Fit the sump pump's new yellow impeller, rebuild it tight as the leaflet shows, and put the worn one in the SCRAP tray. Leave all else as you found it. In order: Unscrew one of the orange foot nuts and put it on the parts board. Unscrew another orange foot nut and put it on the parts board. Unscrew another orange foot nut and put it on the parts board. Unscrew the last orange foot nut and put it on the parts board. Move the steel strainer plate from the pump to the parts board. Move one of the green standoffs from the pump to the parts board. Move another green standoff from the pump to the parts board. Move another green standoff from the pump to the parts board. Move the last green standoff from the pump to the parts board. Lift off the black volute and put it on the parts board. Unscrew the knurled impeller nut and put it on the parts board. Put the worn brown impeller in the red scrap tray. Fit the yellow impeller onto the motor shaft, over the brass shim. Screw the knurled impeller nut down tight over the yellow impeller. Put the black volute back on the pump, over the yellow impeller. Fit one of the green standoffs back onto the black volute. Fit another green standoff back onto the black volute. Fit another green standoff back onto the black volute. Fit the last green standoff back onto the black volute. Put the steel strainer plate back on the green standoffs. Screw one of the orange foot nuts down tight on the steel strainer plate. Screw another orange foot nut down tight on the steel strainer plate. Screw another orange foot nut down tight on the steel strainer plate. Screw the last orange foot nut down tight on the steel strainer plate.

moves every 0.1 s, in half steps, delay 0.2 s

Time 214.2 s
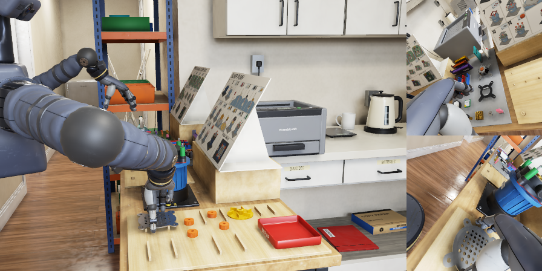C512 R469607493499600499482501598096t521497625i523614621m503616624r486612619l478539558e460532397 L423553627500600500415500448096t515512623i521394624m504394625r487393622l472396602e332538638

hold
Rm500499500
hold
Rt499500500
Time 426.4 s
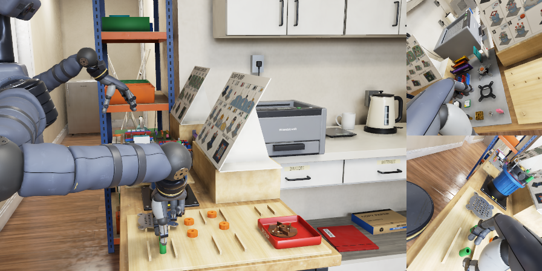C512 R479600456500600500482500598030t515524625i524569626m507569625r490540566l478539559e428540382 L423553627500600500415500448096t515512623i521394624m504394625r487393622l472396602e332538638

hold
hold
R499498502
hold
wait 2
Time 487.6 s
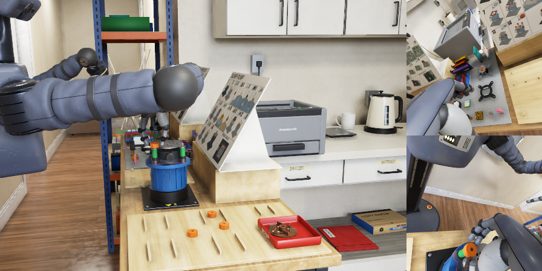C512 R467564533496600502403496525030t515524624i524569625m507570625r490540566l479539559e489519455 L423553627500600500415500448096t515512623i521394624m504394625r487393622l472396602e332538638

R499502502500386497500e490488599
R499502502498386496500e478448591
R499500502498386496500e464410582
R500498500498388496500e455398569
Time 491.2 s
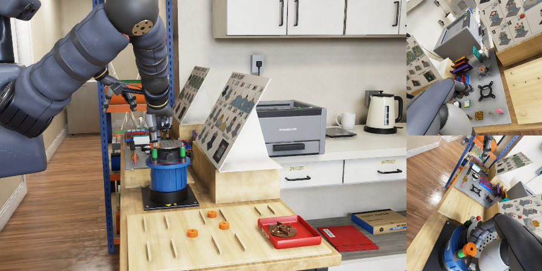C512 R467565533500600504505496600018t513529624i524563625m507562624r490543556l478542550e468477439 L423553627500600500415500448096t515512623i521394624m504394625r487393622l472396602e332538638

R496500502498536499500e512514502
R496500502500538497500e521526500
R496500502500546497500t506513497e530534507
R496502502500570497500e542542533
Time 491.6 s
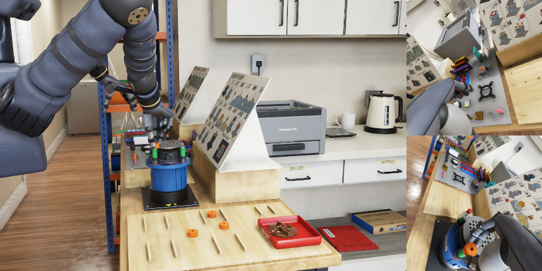C512 R467565533500600503534497594018t513530624i524563625m507563625r490543556l478542550e469479439 L423553627500600500415500448096t515512623i521394624m504394625r487393622l472396602e332538638

R497500503501590498500e532520574
R497500503500602500500
R498500506498610499500e481460636
R498500506497612497500
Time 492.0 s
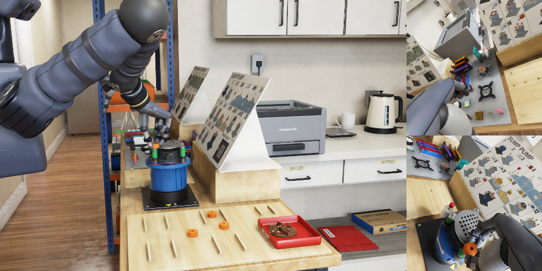C512 R467565533502600503585497552018t514530624i524564625m507563625r490543556l478542550e475482452 L423553626500600500415500448096t515512623i521394624m504394625r487393622l472396602e332538638

R499500504497612497500e468478628
R500500506498612499500
R502500504500612497500
R502500504498612499500e483512572
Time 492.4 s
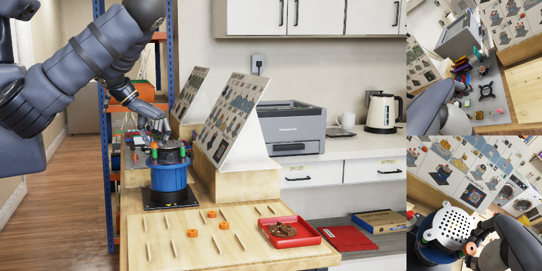C512 R466565533503600500598497480018t514530624i524564625m507563625r490543556l478542550e470477479 L423553627500600500415500448096t515512623i521394624m504394625r487393622l472396602e332538638

R500500503497604500500e481506557
R500500503498564499500
R502500501498522499500
hold
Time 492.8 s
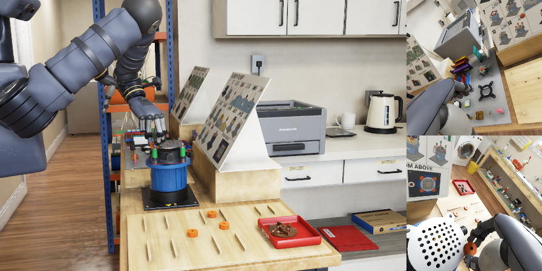C512 R466565534502600497555496417018t515531624i524564625m507563625r490543556l478542550e467479490 L423553627500600500415500448096t515512623i521394624m504394625r487393622l472396602e332538638

hold
R502500501500496500500t503509498i499495499m499497499
R502500501500492500500t501503500i500498500m500499500
R503500500500474500500t500499500i500501500m500501500
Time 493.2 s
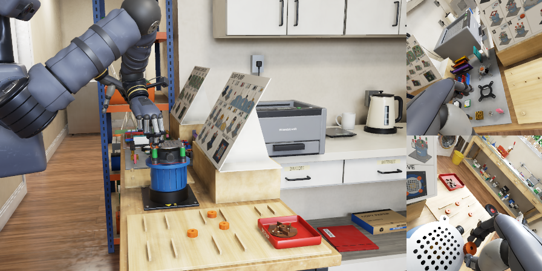C512 R466565534502600497552496415018t515531624i524564625m507563625r490543556l478542550e467479490 L423553627500600500415500448096t515512623i521394624m504394625r487393622l472396602e332538638

R503500500500452500500t500498500i500502500m501502500e496486483
R501502498500424500500t500497500i500503500m500503500
R500500500500400500500t500496500i500504500m500504500
R498500499500388500500i500502500e516490425
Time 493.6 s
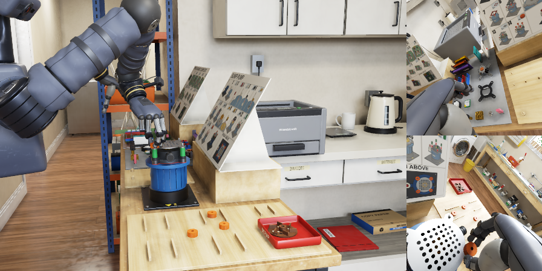C512 R467565534503600498573496432023t515528625i524566625m507566625r490543556l478542550e467477486 L423553627500600500415500448096t515512623i521394624m504394625r487393622l472396602e332538638

R500500497500388500500r500499502l500499501
R500498497500388500500r500498506l501498505e529512388
R500500497500388500500r500499504l500498504
R500500497501390498500r500497504l501499505e527542366
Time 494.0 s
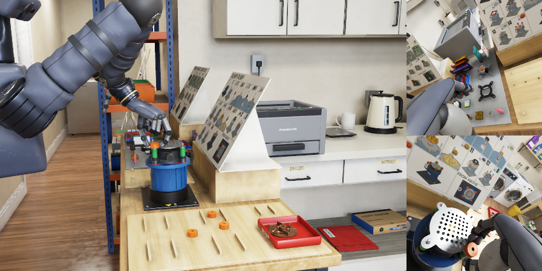C512 R467565534504600500600496508029t515525625i524569625m506569625r490542557l478541551e472477466 L423553627500600500415500448096t515512623i521394624m504394625r487393622l472396602e332538638

R500500497502394501500r500498504l500499504
R501498498502408501500i499501500l501499504e507544396
R503500500502424501500l500500502e494522432
R502500501500432500500r500500502
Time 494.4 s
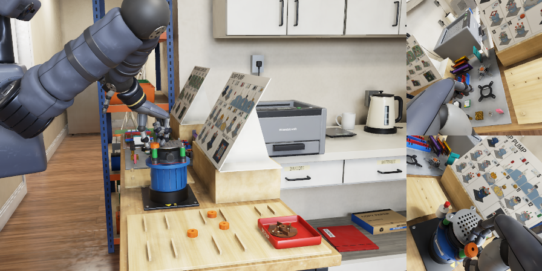C512 R466565533502600503556497583030t515525625i524569625m506569625r490539564l478539558e475486441 L423553627500600500415500448096t515512623i521394624m504394625r487393622l472396602e332538638

R502500501500438500500r500501501l500500501
R502498501502442501500r500501501e512540471
R503498500502442501500e526570475
R503500500502442501500e532584480
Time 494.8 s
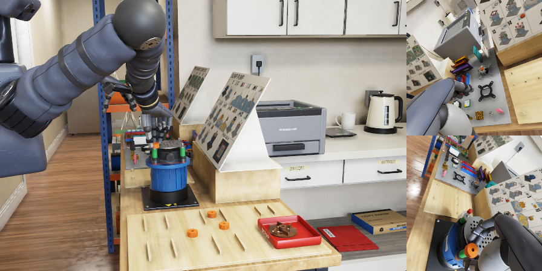C512 R466565534501600503516497599030t515525625i523570625m506569625r490540565l478539559e475491433 L423553627500600500415500448096t515512623i521394624m504394625r487393622l472396602e332538638

R503502500500436500500e535592496
R500502500500426500500e535596514
R500500500500418500500e534592531
R503500500500408500500
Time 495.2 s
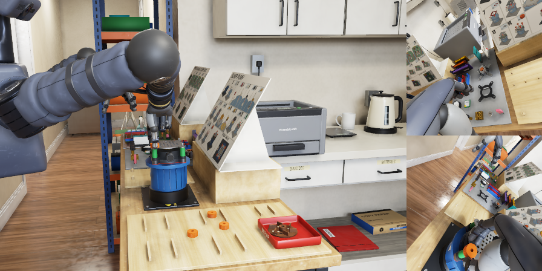C512 R467565534499600503470497595030t515525625i523570625m506569625r490540566l478539560e483510432 L423553627500600500415500448096t515512623i521394624m504394625r487393622l472396602e332538638

R502502501500396500500
R499500502500388500500
R497500503500386500500e516512608
R499500504498386499500e506494613
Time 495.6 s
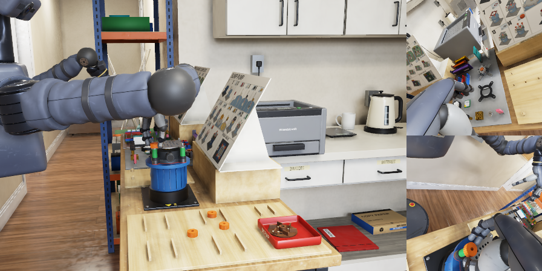C512 R467565533496600502414496551030t515525625i523570625m506569625r490540566l478539560e489521448 L423553627500600500415500448096t515512623i521394624m504394625r487393622l472396602e332538638

R500500503500386497500e498484611
R499500502500386497500
R499500502498386496500e482462592
R499502502498386496500e469414583
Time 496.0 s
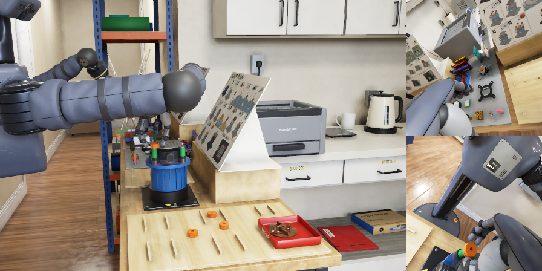C512 R467565534495600500406496467030t515525625i523570625m506569625r490540566l478539560e489521471 L423553627500600500415500448096t515512623i521394624m504394625r487393622l472396602e333538638

R500500500498388496500t500499500e456388570
R500500500498388496500e456410555
R501500498498390496500e458426540
R503500500500424497500e472450521
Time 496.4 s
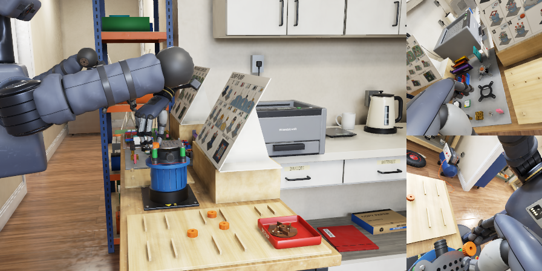C512 R466565534498600497463496407030t515525625i523570625m506569625r490540566l478539560e482502486 L423553627500600500415500448096t515512623i521394624m504394625r487393622l472396602e333538638

R503500500500470497500
hold
hold
R501500498500502500500t500503500i500497500m500498500
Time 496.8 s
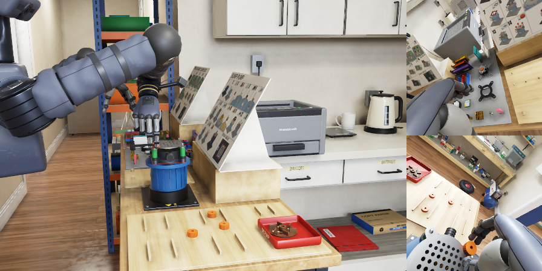C512 R466565534500600496507496400031t515524625i523570625m506569625r490540566l478539560e478496489 L423553627500600500415500448096t515512623i521394624m504394625r487393622l472396602e332538638

Rt500506500i500495500m500495500
R501500498500504500500i500495500
R501500498500510500500t500505500i500495500m500495500
R501500498500526500500t500500499i500494500m500495500
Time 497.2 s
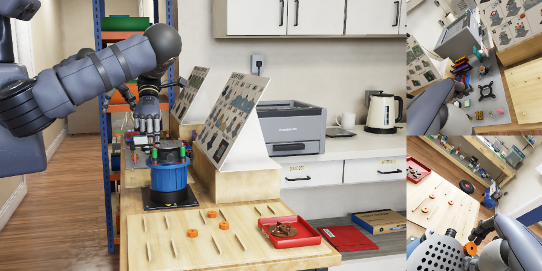C512 R467565534500600496506496400023t515528625i523566626m506566625r490540566l478539560e478496489 L423553627500600500415500448096t515512623i521394624m504394625r487393622l472396602e332538638

R501500498500546500500t500502500i500499500m500499500e504502493
R500500500500576500500t501507498i500498499m500498499l501500499
R500500500500600500500t502513497i499497498m500497498r500500497l501500497e514508468
R501500498500610500500t502515496i499494498m499495497
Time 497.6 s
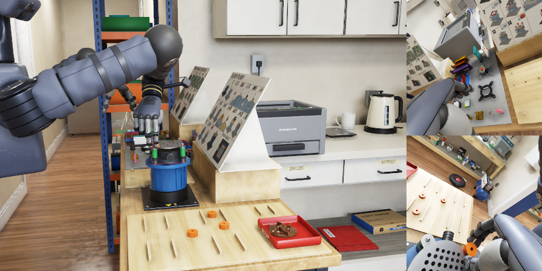C512 R467565533500600496478496402021t514528625i524564626m506564626r490540566l478539560e480497487 L423553627500600500415500448096t515512623i521394624m504394625r487393622l472396602e332538638

R501500498502612501500t502513496r500500497l501500497e519502435
R500500497502612501500i499493498m500494498r500500497l501500497e528524414
R497500497500612500500t503512497e534552395
R500498497502612501500m500495498r500500497l500500498
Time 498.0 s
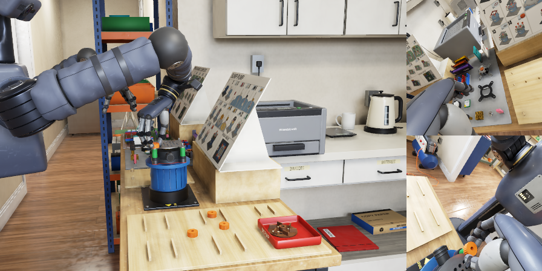C512 R467565534497600498413496451018t514531624i524564625m506564625r490540562l479539556e484500473 L423553627500600500415500448096t515512623i521394624m504394625r487393622l472396602e332538638

R500498497503612500500
R497500497501612498500r500501497l500501498
R497500497501612498500e477480397
R498498499503608500500
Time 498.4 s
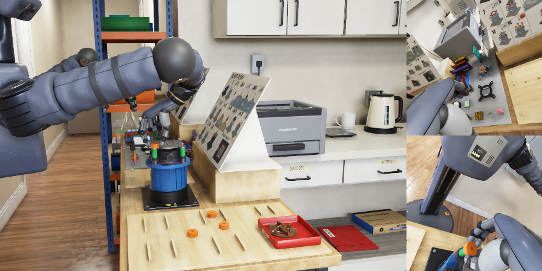C512 R467565533497600501406497533018t515530624i524564625m506563625r490540559l479539554e486505449 L423553627500600500415500448096t515512623i521394624m504394625r487393622l472396602e332538638

R497498500503602500500r499501499l500501499e460448432
R497498500503580500500
R497498500503554500500
R497498500501542498500r500501499l500501499e469444500
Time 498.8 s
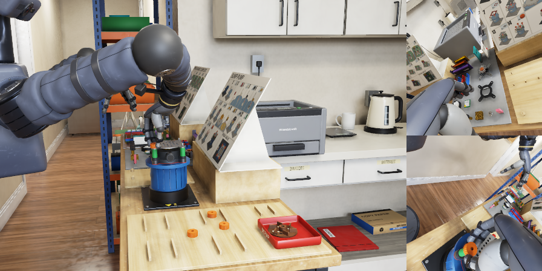C512 R467565533498600503457497590018t515530624i524563625m506563625r490541557l479541552e478495435 L423553627500600500415500448096t515512623i521394624m504394625r487393622l472396602e332538638

R496500502500538500500
R496500502498538499500
R497498500498538499500e460434526
R497500500500538497500e474462515
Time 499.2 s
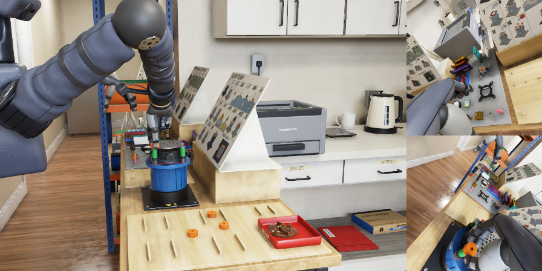C512 R467565533499600504489496599018t514530624i524563625m506563625r490542556l478542551e471482437 L423553627500600500415500448096t515512623i521394624m504394625r487393622l472396602e333538638

R497500500501538498500e487480510
R497500500500538500500e498492506
R499500502498538499500e512512502
R499500502498538499500e523526498
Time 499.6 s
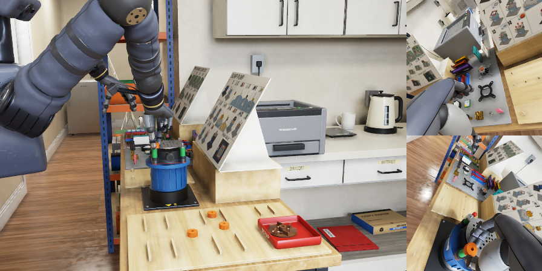C512 R467565533500600504518496598018t514530624i524563625m506563625r490542556l478542551e467476439 L423553627500600500415500448096t515512623i521394624m504394625r487393622l472396602e333538638

R499500502501546498500t504513496r500501500e530536505
R499500502501568498500e541544529
R499500502498590499500e536524569
R499500504498604499500
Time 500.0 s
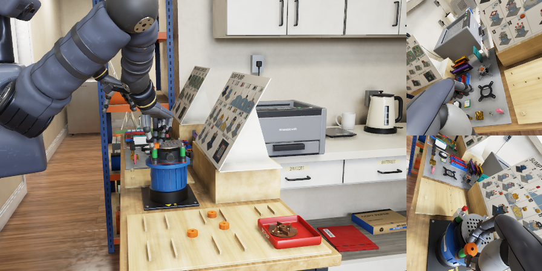C512 R467565533502600503551496586018t514530624i524563625m506563625r490543556l478542551e474484441 L423553627500600500415500448096t515512623i521394624m504394625r487393622l472396602e332538638

R499500504500610497500e484460633
R499498504500612497500
R500498503498612499500e471478624
R502500501498612499500
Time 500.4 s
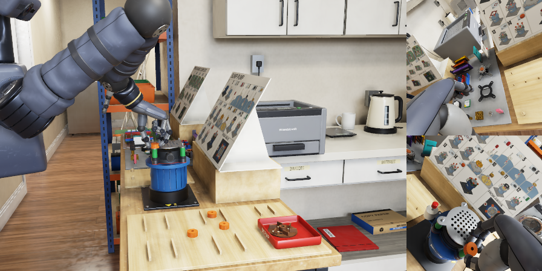C512 R467565533503600502597496525018t515530624i524563625m506563625r490543556l478542551e473479466 L423553627500600500415500448096t515512623i521394624m504394625r487393622l472396602e333538638

R500500503498614499500e478504591
R500500503497614500500
R502498501497608500500e483508557
R502498501499570502500
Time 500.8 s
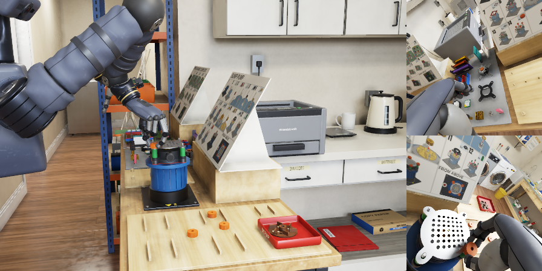C512 R467565533504600499582496443018t515530624i524563625m506563625r490543556l478542551e469479486 L423553627500600500415500448096t515512623i521394624m504394625r487393622l472396602e332538638

R500498500
R500498500500504500500
hold
R500500500
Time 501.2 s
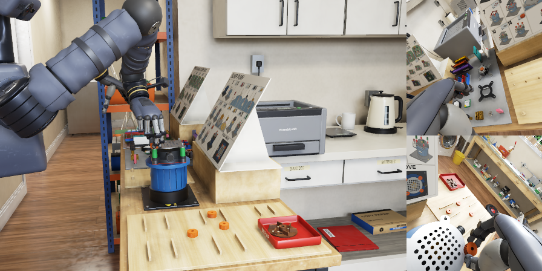C512 R467565534502600497552497415018t515530624i524563625m506563625r490543556l478542551e467479490 L423553627500600500415500448096t515512623i521394624m504394625r487393622l472396602e332538638

Rt503510498i499495499m500496499
R500498500499498502500t501504499i499498499m500499499
R500498500499494502500t500499500i500501500m500501500
R500500500500476500500t500498500i500502500m500502500
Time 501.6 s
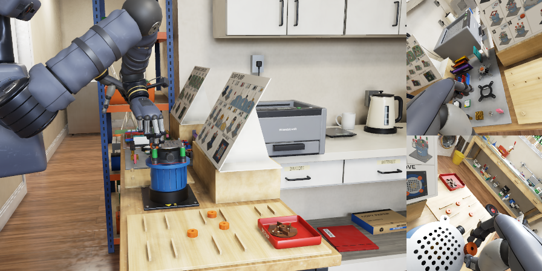C512 R467565534502600497552496415019t515530624i524564625m506564625r490543556l478542551e467479490 L423553627500600500415500448096t515512623i521394624m504394625r487393622l472396602e332538638

R500500500501456498500t500497500i500503500m500503500e494486485
R500500497500426500500t500496500i500503500m500504500
R500500497500402500500
R500498497500390500500i500502500r500498502l500499501e515488426
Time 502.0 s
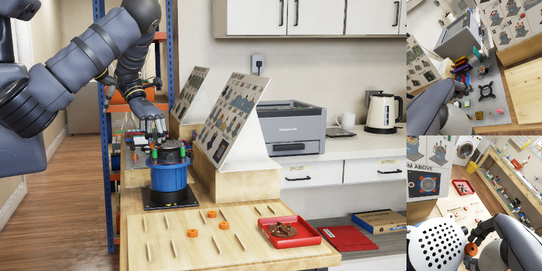C512 R467565534503600498578496438026t515526624i524567625m506567625r490543556l478542551e467477486 L423553627500600500415500448096t515512623i521394624m504394625r487393622l472396602e332538638

R500498497500388500500r500499504l501498505
R498500499500388500500r500499503l500499504e528512393
R498500499500388500500r500499506l500499502
R501500498500392500500m500501500l501498503e527540369
